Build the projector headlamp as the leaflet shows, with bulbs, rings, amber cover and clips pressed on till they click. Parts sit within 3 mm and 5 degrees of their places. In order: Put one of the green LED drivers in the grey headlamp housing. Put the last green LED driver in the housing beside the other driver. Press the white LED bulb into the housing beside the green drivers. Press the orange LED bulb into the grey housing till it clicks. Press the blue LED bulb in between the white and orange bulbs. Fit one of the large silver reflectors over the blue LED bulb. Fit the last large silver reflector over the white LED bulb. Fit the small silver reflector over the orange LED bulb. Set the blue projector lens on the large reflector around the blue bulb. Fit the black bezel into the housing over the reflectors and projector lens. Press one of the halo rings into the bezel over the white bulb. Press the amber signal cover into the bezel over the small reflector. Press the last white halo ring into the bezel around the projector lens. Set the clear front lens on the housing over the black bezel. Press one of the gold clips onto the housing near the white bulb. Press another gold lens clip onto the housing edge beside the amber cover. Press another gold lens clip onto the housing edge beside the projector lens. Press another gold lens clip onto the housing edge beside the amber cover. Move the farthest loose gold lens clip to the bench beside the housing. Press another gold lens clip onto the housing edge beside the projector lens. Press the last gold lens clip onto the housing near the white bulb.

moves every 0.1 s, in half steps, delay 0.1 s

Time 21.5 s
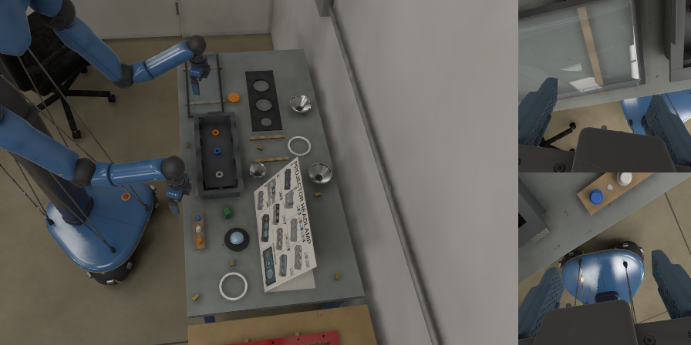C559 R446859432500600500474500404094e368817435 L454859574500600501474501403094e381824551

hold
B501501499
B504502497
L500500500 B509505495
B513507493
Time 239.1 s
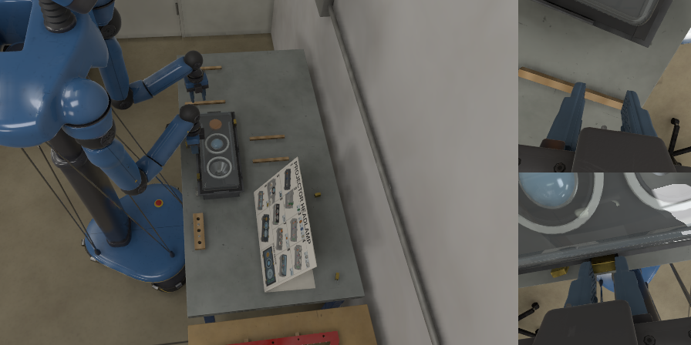C559 R453873499501600500512500401023e407830435 L452871565501600499405501470040e382830530

R499538493
R499542493498500504500
R503502500500500503500
hold
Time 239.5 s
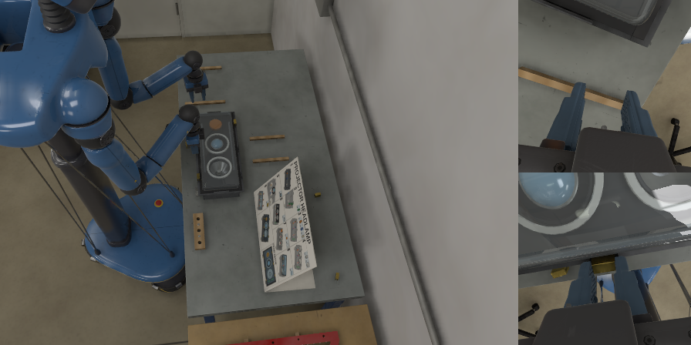C559 R453873499502600501512500401023e407830435 L452871565501600499405501470040e382830530

hold
hold
hold
hold
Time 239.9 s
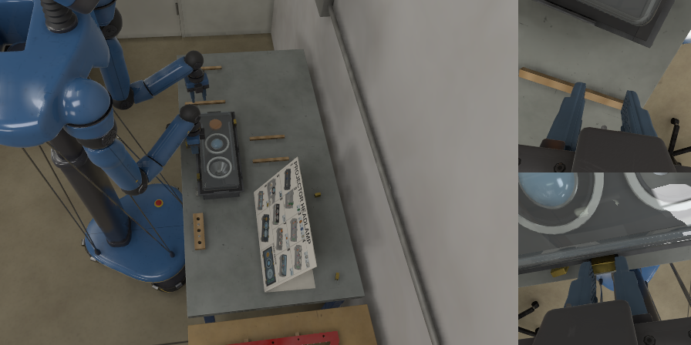C559 R453873499501600500512500401023e407830435 L452871565501600499405501470040e382830530

R503502500499500501510
R503502500499500501508
hold
hold
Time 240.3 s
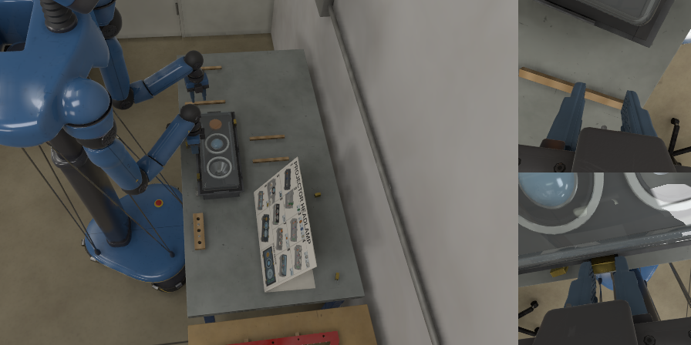C559 R453873499500600500512500401023e408830435 L452871565501600499405501470040e382830530

hold
hold
R501490499 L498496489
R504472496 L493488469
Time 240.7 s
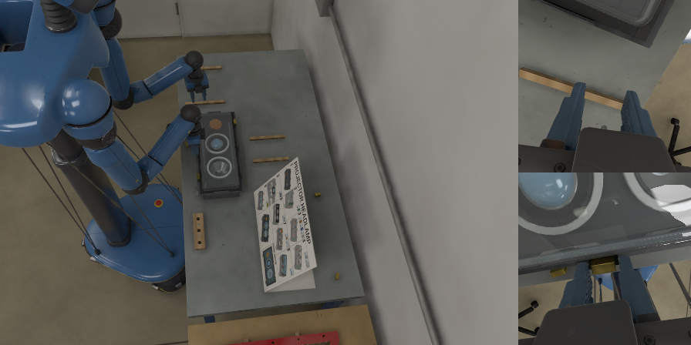C559 R453873499500600500512500401030e408830435 L452871565501600499405501470040e382830530

R512458486501500499509 L490480444
R520458471 L484474423
R532466455502500496500 L480472410
R547474438502500493500 L479474406501500501500
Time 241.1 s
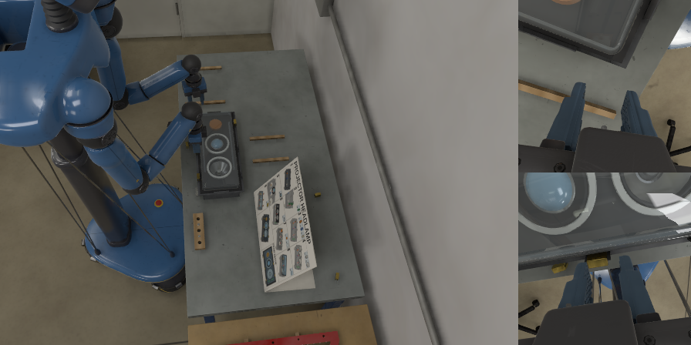C559 R456865496500600501512501401037e408830435 L450867554501600499405501470040e377830529

R554480429502500493500 L479478406
R559482428503500494500 L482484406499500499500
R557482429503500494500 L483494410
R556482428502500493500 L484508417497500503500
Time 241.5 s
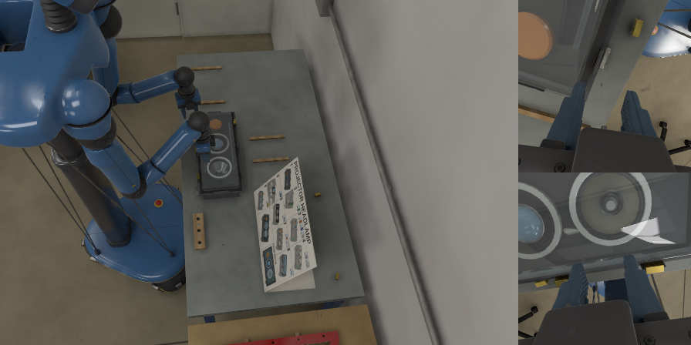C559 R467860481505600503512503401040e407830431 L446863533501600501405502470040e369829532

R550484436500500494500 L483528431498500504500
R539486451500500494500 L490546450
R524492470 L494566470
R510498488 L498584486
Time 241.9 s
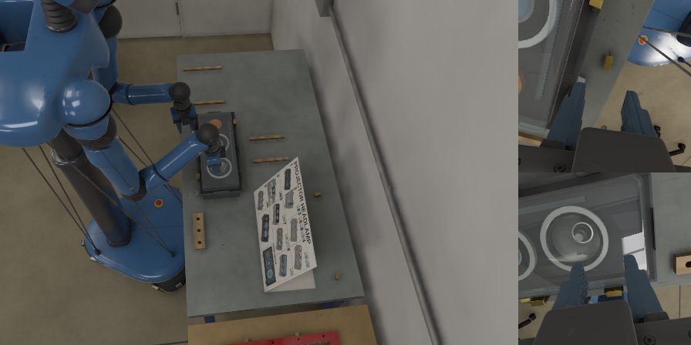C559 R478857467509599505512504401040e408830430 L443868519500600501405500470040e367828538

L499584496
L497568500
L497542500
L500516500
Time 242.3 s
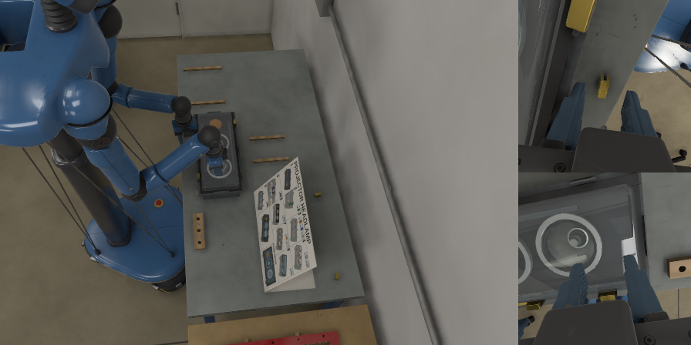C559 R479857466509599505512503401040e409830430 L442885517500600500405500470040e365828539

hold
R501500499
hold
R503500500 L499496499
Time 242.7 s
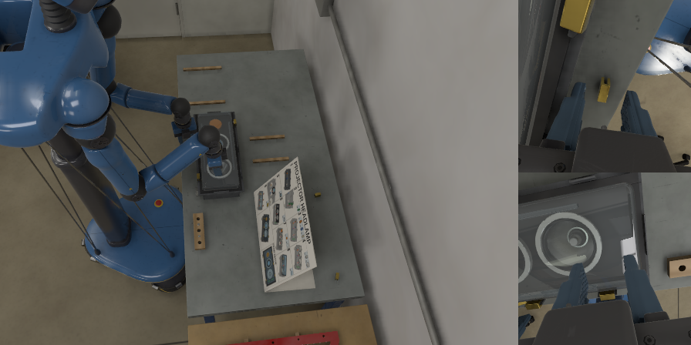C559 R479856466510599505512503401040e408830430 L442886517502600500405502470039e365827539

L499472499
L501448499500498503500
L500444500500494503500
L499458501500486503500
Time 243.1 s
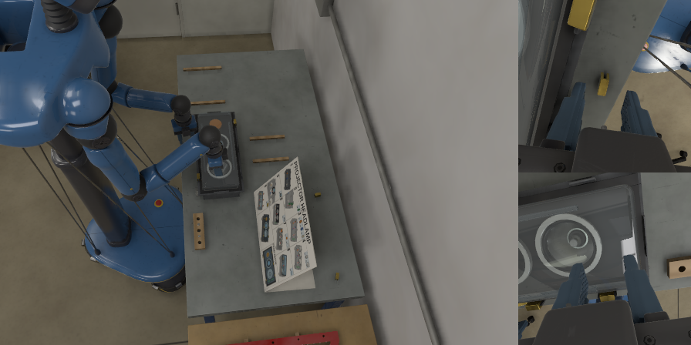C559 R479857466509599505512503401040e409830430 L442880517501600500405501469040e365828539

L499476501500478500500
L499490501500472500500
L499498501501466501500
L500500503501464501500
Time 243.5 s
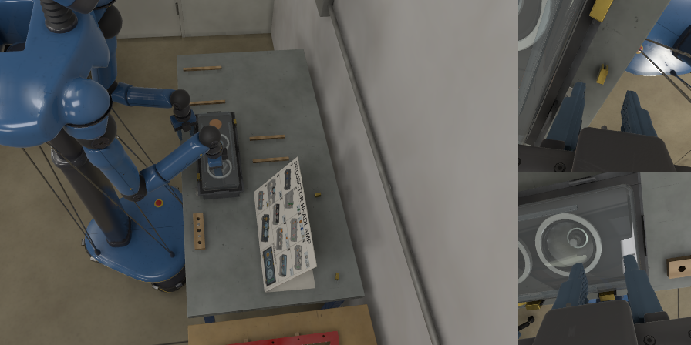C559 R479856466509599505512503401040e409830430 L442874517500600500412500452040e366828538

L499500501500464500500
L499500501500464500500
L497500503500464500500
L497502503500464500500
